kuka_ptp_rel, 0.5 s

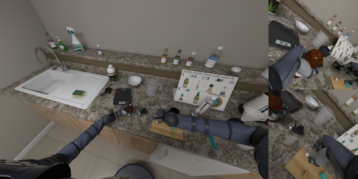R joints 60 43 -98 113 19 -65 84, 476 -125 981, 0 0 -100, 99 12 0, 18, tips 15 23 124, 15 70 125, 6 43 75, -10 40 66, -21 39 59. L joints 6 26 -30 83 117 -22 -14, 520 74 977, 10 -96 -26, -99 -11 2, 19, tips 15 -21 123, 21 -59 125, 4 -52 124, -12 -60 121, -28 -74 109. Torso joints 902. Base. Head 8 45. Camera 130 11 1616, 70 10 -71, 14 -99 0

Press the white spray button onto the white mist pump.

R: PTP_REL {A1 -1.54, A2 -0.50, A3 -0.19, A4 -1.68, A5 -1.63, A6 1.22, A7 0.43}
R: GRIP(18.7)
L: GRIP(4.1)
